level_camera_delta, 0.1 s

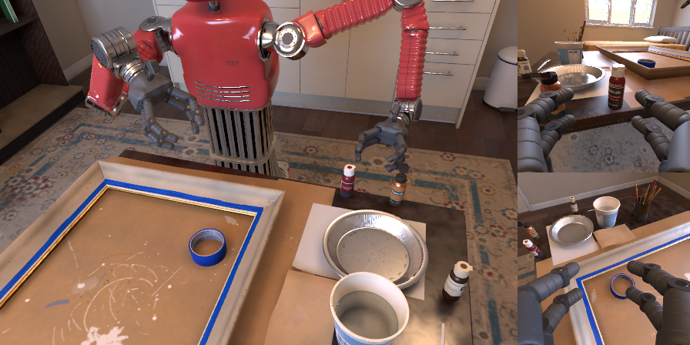R -191 437 667, 59 62 -52, -66 0 -75, 55, tips 18 -36 147, 18 36 147, -18 35 147, -18 -35 147. L 269 645 803, -58 12 -81, -81 0 58, 71, tips 19 44 146, 18 -43 146, -18 -44 146, -18 44 146. Camera 714, -5 64 76, 100 7 0

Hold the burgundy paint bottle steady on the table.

R500500500500500500501t500500500i500500500m500500500r500500500 L467484492507501495499t500500500i500500500m500500500r500500500
